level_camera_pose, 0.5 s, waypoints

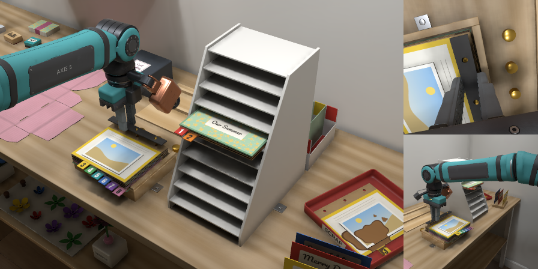R -200 790 1046, 0 100 0, 60 0 80, 19. Base. Camera 884, -1 62 78, 100 2 0
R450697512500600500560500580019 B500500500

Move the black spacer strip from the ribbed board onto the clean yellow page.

R450702512500600500560500580000
